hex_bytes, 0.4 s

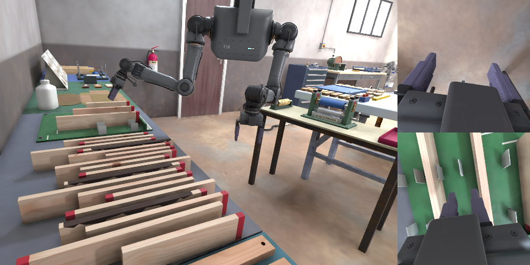R -490 333 1358, -41 89 -21, -46 0 89, 26. L 254 393 1000, 0 100 0, -100 0 7, 94. Base. Camera 489, 3 35 93, 100 -7 0

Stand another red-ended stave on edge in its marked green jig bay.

88C3808407F08167FEB8C800800800800800800000800800800
